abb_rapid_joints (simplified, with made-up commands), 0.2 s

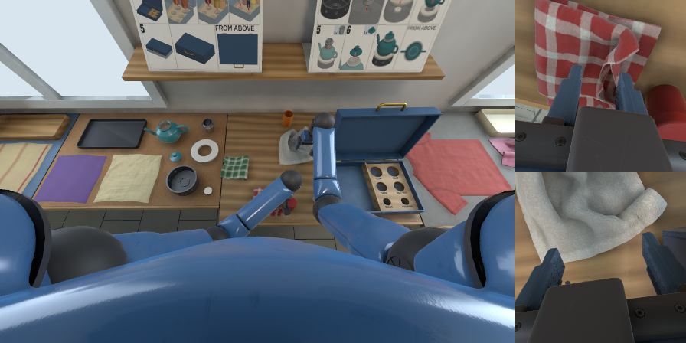R joints 3 21 83 1 -92 -3, 609 -240 109, 21 0 -98, 0 -100 0, 90. L joints -50 12 85 -10 -105 46, 366 -71 46, 4 21 -98, -4 -98 -21, 40. Torso joints 745. Base. Head 0 63. Camera 94 0 851, 45 0 -89, 0 -100 0
T_ROB_R: MoveAbsJ [3.0,21.2,83.4,0.8,-92.5,-3.0], v10, fine, tool0;
T_ROB_R: g_MoveTo 89.6;
T_ROB_L: MoveAbsJ [-50.1,12.4,84.6,-9.6,-104.7,45.6], v10, fine, tool0;
T_ROB_L: g_MoveTo 40.5;
Set_torso [745.0];
Set_base [0.0,0.0,0.0];
Set_head [0.1,63.0];

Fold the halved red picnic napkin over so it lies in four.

T_ROB_L: MoveAbsJ [-49.9,11.2,88.1,-9.1,-104.9,45.1], v80, fine, tool0;
